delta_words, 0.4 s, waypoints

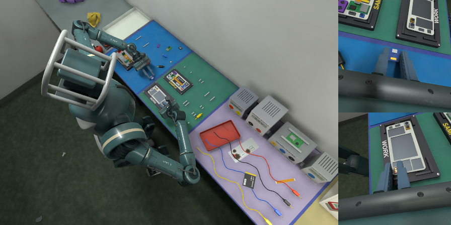R -177 1074 536, -51 57 64, 78 0 63, 11. L -259 1088 761, 49 64 -59, -76 0 -65, 23. Base. Camera 1110, -11 91 41, 99 12 0

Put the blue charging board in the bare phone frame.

R right 51 up 28 near 73 ccw 1 open 20 L right 34 up 36 near 78 cw 1 close 5 B500500500
